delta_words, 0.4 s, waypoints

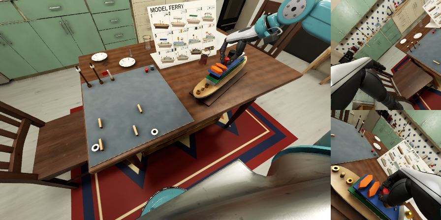R 260 282 462, 1 100 3, -67 -2 74, 6, tips 16 35 124, 24 56 125, 6 57 125. L -464 39 15, 0 100 0, 43 0 -90, 96, tips 15 12 123, 21 -106 124, 4 -106 125. Base. Head -26 54. Camera 439, 0 81 58, 100 0 0

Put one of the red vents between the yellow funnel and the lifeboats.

R down 1 away 1 tipaway 2 close 6t501511497i498494498m501495498 L up 1 near 1 B500500500 E501500
